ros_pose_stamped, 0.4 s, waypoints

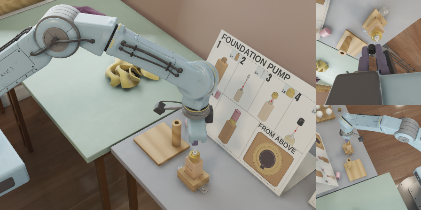R 556 -395 161, 1 0 -100, -59 -81 -1, 15. Camera 14 -963 1001, 44 58 -68, 79 -61 -1
pose: {position: {x: 0.5555, y: -0.3954, z: 0.1612}, orientation: {x: -0.950, y: 0.311, z: -0.005, w: 0.004}}
gripper: {position: 0.0146}

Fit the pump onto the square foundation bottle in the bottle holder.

pose: {position: {x: 0.5461, y: -0.4056, z: 0.1570}, orientation: {x: -0.987, y: 0.163, z: -0.008, w: 0.002}}
gripper: {position: 0.0000}
